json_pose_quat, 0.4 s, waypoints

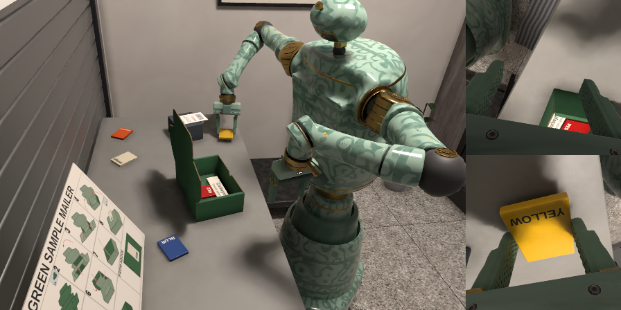R 297 -368 30, 13 30 -94, -91 42 1, 57. L 378 234 163, -1 -18 -98, 100 0 -1, 80. Base. Camera 856 899 790, -36 -77 -53, -92 40 5
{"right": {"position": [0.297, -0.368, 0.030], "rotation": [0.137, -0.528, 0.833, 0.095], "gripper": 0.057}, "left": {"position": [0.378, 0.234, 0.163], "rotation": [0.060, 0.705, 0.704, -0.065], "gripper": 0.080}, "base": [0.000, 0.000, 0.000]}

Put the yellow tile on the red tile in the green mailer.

{"right": {"position": [0.384, -0.269, 0.088], "rotation": [0.148, -0.371, 0.914, 0.065], "gripper": 0.047}, "left": {"position": [0.378, 0.235, 0.163]}}
